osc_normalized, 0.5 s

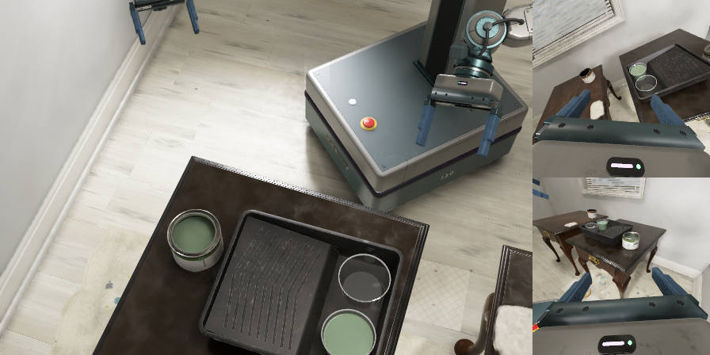R 673 -80 766, 17 92 -35, 99 -14 9, 110. L 350 503 858, 65 61 -45, 45 -79 -42, 110. Camera 922 997 1891, -20 -48 -85, -89 45 -4

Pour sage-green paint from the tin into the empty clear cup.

[0.000, -0.004, -0.279, 0.000, 0.000, 0.000, -1.00, -0.002, 0.003, -0.280, 0.000, 0.000, 0.000, -1.00]
